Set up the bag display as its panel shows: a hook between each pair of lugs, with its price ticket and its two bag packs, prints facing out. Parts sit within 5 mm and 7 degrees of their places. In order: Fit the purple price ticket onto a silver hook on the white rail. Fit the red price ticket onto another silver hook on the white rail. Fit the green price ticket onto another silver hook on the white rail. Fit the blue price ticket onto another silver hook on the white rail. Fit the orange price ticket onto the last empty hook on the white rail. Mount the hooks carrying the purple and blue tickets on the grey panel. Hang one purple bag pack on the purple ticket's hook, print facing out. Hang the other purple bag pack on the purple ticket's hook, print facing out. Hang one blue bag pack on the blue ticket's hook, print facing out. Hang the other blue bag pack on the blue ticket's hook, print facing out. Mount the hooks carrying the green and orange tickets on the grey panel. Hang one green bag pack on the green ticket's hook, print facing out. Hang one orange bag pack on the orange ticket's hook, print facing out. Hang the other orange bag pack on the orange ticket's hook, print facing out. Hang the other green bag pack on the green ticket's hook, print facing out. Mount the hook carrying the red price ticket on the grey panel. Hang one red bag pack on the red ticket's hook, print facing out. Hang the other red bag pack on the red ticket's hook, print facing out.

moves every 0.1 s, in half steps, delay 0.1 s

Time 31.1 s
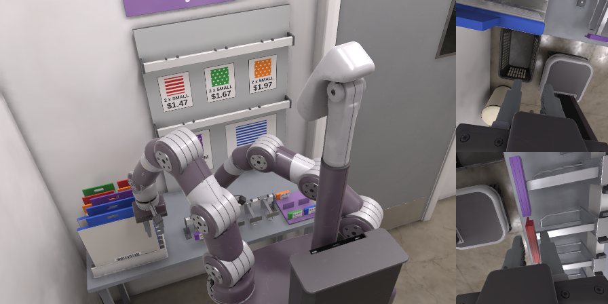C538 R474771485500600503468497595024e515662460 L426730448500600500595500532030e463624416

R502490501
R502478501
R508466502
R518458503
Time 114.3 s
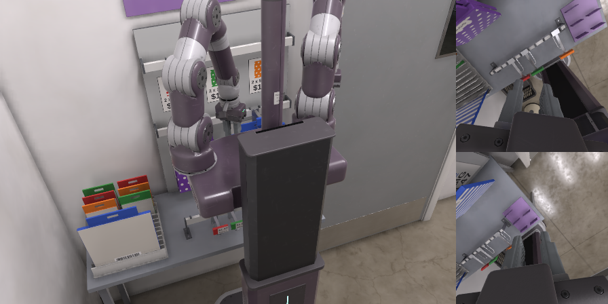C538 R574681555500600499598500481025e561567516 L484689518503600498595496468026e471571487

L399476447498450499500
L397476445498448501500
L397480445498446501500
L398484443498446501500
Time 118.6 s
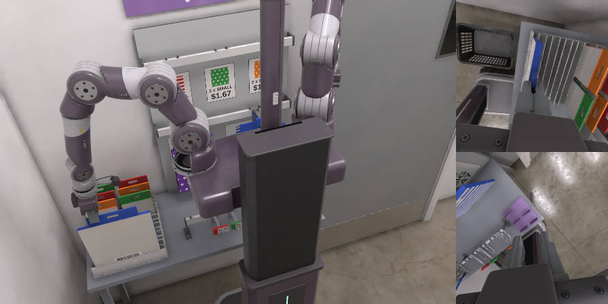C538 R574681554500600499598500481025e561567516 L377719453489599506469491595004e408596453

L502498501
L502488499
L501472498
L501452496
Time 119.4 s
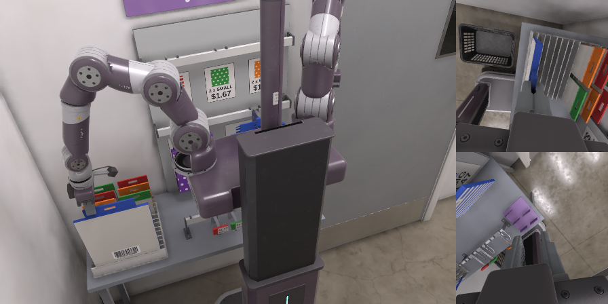C538 R574681554500600499598500481025e561567516 L377706453489599506471491595005e413585453

L520468539499538498500
L529472557499552498500
L539476568499560498500
L546480572498564499500
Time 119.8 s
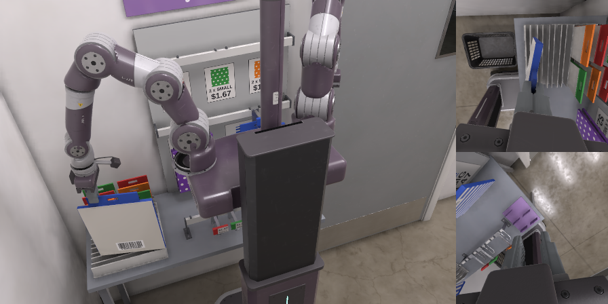C538 R574681554500600499598500481025e561567516 L382700462492599507500493600005e418580460

L551482573499568498500
L556484573499568498500
L558486571499568498500
L563488570497568497500
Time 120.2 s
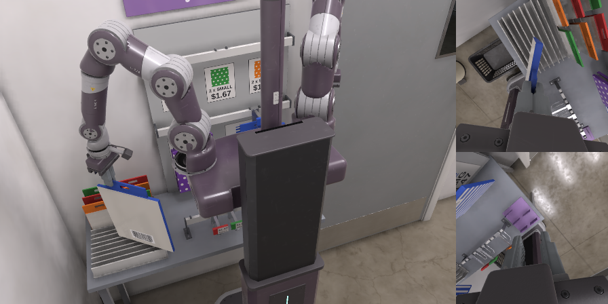C538 R574681555500600499598500481025e561567516 L393697477496600507547495588005e426576468

L565488569497568497500
L570490566497570497500
L573490563498570499500
L578490560498568499500
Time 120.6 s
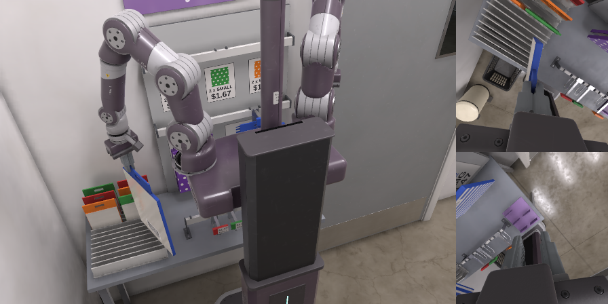C538 R574681555500600499598500481025e561567516 L405695489500600505580497560005e432574474

L583490558496568499500
L588490557496568499500
L590490556496568499500
L596494551496566499500
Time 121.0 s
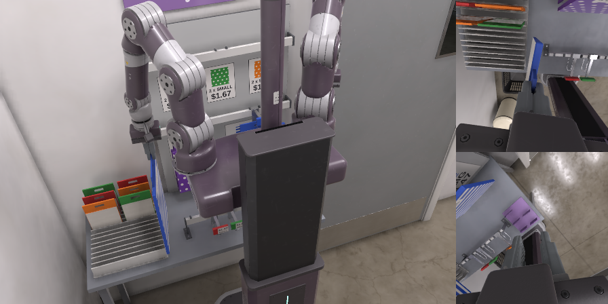C538 R574681555500600499598500481025e561567516 L425693503500600501600500508005e445571482

L600496550496564499500
L600498548498558499500
L601498546499554502500
L604502543499550502500
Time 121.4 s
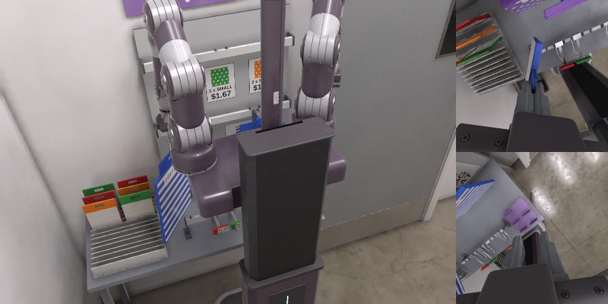C538 R574681555500600499598500481025e561567516 L445692513499600499593501464005e456571487

L604504543500546500500
L602506542500542500500
L602508542502538501500
L602510542502534501500
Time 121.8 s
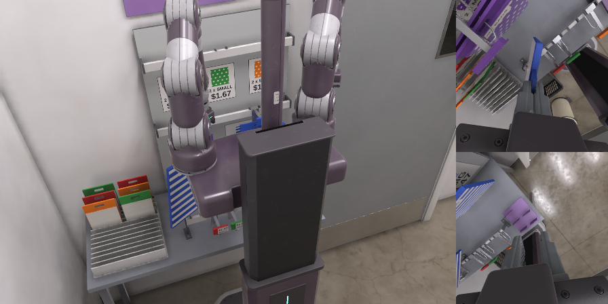C538 R574681555500600499598500481025e561567516 L466693522496600499576503436005e467574493

L604512545502532501500
L604514545502528499500
L602514544503526497500
L601516546504526495500
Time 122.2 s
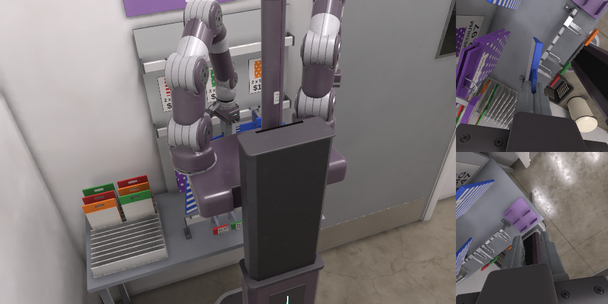C538 R574681555500600499598500481025e561567516 L485696530494600501562504422005e477577498

L599520548502524494500
L598522550502522494500
L597522552502520494500
L597526553503520490500
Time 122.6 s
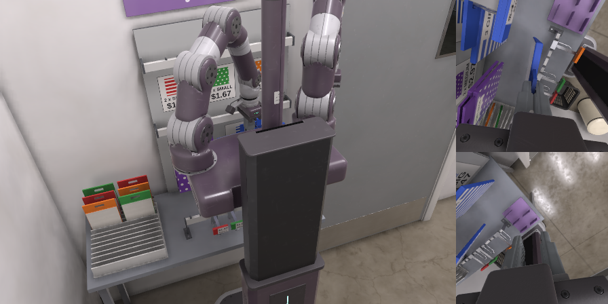C538 R574681555500600499598500481025e561567516 L509701541498600502545503411005e491587506

L595528553501518488500
L585528550501516490500
L576524545501514490500
L554518535500510492500
